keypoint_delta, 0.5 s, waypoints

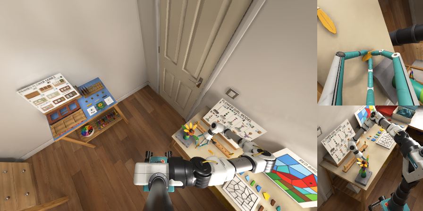R 390 1138 174, -39 82 -41, -91 -29 30, 16, tips 0 -16 199, 8 5 197, -15 10 199. Base. Camera 1156, -1 87 49, 100 1 0

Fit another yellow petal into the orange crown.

R500475500486496505514505495t500506498i498499499m506492497 B500500500
